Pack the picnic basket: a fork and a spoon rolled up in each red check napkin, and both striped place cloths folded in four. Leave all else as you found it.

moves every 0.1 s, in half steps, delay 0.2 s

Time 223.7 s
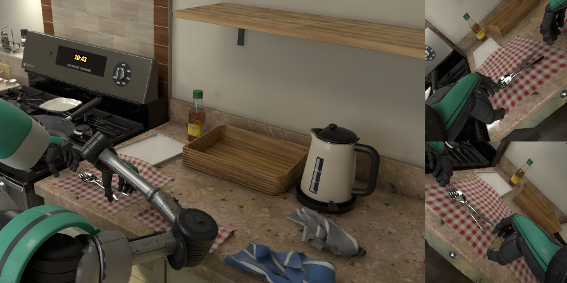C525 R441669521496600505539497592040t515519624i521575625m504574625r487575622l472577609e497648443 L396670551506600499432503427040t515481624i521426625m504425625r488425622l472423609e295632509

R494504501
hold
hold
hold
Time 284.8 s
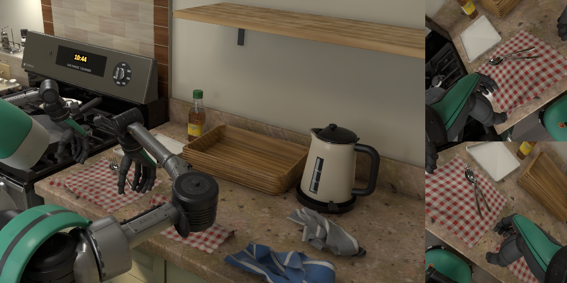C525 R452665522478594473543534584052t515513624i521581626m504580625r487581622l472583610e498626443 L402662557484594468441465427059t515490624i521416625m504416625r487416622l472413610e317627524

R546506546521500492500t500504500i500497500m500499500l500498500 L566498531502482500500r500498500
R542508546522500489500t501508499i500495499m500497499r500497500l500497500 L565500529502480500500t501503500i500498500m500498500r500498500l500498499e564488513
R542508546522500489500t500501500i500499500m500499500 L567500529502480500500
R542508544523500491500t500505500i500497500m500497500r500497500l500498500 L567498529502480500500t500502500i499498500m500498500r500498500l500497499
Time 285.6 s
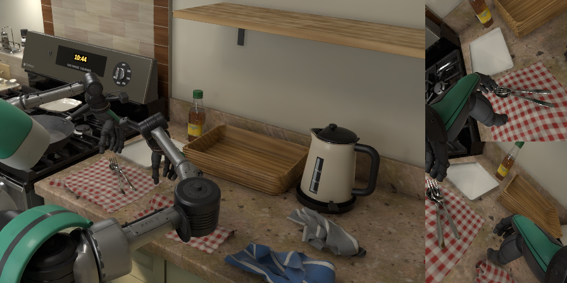C525 R472666542490599499545505589038t515522624i521574625m504576625r487576622l472578609e499628442 L429659571492594466460465415068t515495624i521412625m504412625r487411622l473411609e348624531

R506502509505500497500 L511500506
Ri500501500
hold
R500498498
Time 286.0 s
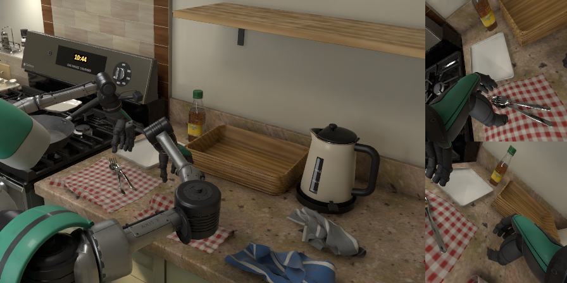C525 R476667547494600507546497589039t515520624i521574625m504575625r487575622l472577609e499630442 L436659574494594466466466412070t515495624i521411625m504411625r487410622l472409609e356623530

hold
hold
L500504500
L500512500
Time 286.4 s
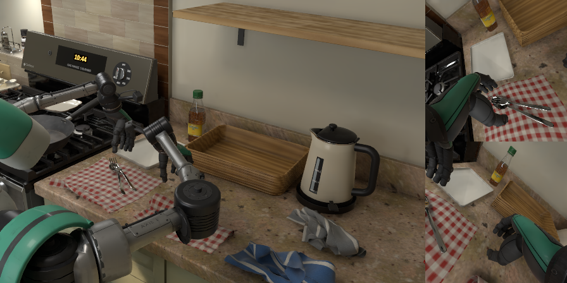C525 R476667547494600507545497589040t515520624i521575625m504575625r487575622l472577609e499629442 L436659574494594466466466412070t515495624i521411625m504411625r487410622l472409609e356623530

L498524498
L498532498
L498534498
L496534499e490508502
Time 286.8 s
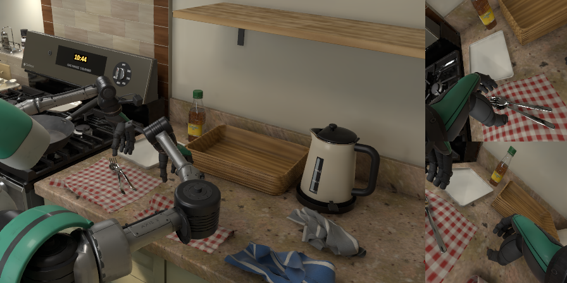C525 R476667547494600507546497589040t515520624i521575625m504575625r487575622l472577609e499629442 L436663574494594466466466412070t515495624i521411625m504411625r487410622l472409609e355624530

L495528497
L497522496
L499518494
L497516495
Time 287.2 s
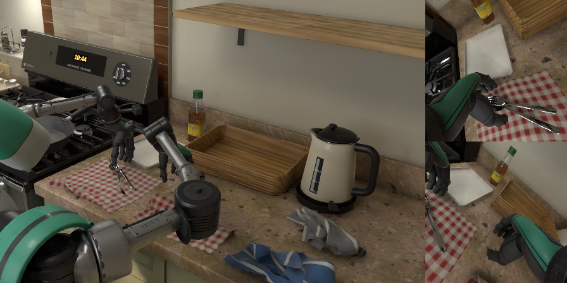C525 R476667547494600507546497589040t515520624i521575625m504575625r487575622l472577609e499630442 L435670574494594466466466412070t515495624i521411625m504411625r487410622l472409609e353627531

L494510491
L492504489
L489500488
L489498486
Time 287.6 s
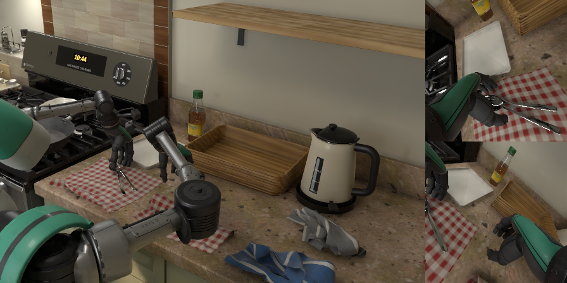C525 R476667547494600507546497589040t515520624i521575625m504575625r487575622l472577609e499630442 L435673572494594466466466412070t515495624i521411625m504411625r487410622l472409609e352628531

L489498488
L491498487
L491500487
L489500488
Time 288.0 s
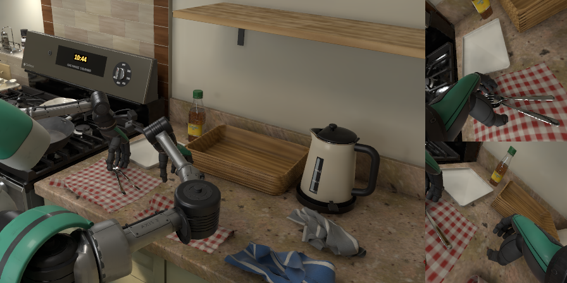C525 R476667547494600507546497589040t515520624i521575625m504575625r487575622l472577609e499630442 L432673570494594466466466412070t515495624i521411625m504411625r487410622l472409609e348628531

L489498488
L491498487
L489498488
L489500488
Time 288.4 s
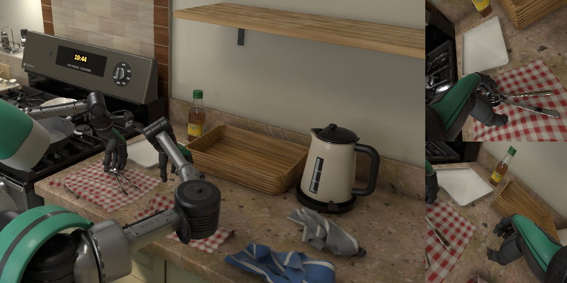C525 R476667547494600507546497589040t515520624i521575625m504575625r487575622l472577609e499630442 L430673567494594466466466412070t515495624i521411625m504411625r487410622l472409609e345629531

L487500488
L487500488
L487498488
L490498490
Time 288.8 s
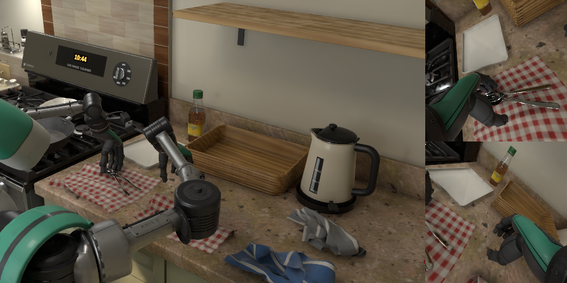C525 R476667547494600507546497589040t515520624i521575625m504575625r487575622l472577609e499630442 L428673565494594466466467412070t515495624i521411625m504411625r487410622l472409609e342629531

L490500490
L487500488
L488498490
L491496494
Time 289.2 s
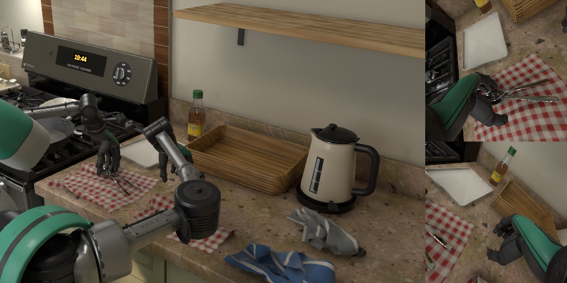C525 R476667547494600507546497589040t515520624i521575625m504575625r487575622l472577609e499630442 L426673563494594466466466412070t515495624i521411625m504411625r487410622l472409609e339629530

L496492499
L499488504
L500478510e504484499
L500470512
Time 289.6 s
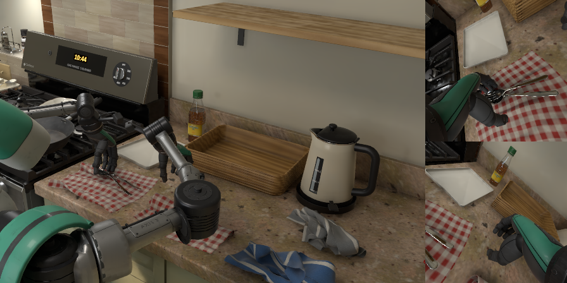C525 R476667547494600507546497589040t515520624i521575625m504575625r487575622l472577609e499630442 L424672562494594466466466412070t515495624i521411625m504410625r487410622l472409609e337629530

L500462512
L499462513
L498470511
L499480506
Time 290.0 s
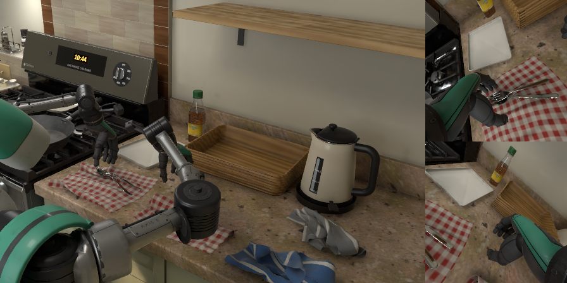C525 R476667547494600507546497589040t515520624i521575625m504575625r487575622l472577609e499630442 L424665564494594466466466412070t515495624i521411625m504410625r487410622l472409609e338626530

L498488502
hold
hold
hold
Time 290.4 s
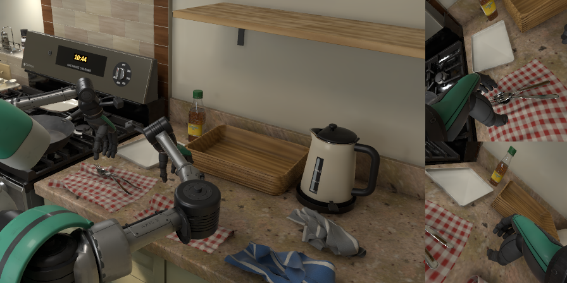C525 R476667547494600507546497589040t515520624i521575625m504575625r487575622l472577609e499630442 L424662566494594466466466412070t515495624i521411625m504410625r487410622l472409609e339625530

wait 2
R495500503 L497500507502502498500t500497500i500501500m500501500r500501500l500501500
R487500509t500499500 L493502516507506494500t500492500i500504500m500502500r500505500l500504501
R475502517 L484504530514510491500t500496500i500505500m500505500
R466502523 L478506543520514490500t500493500i500504500m500503500r500506500l500505500
R459502527 L474508550522516487500t500499500r500502500l500502500
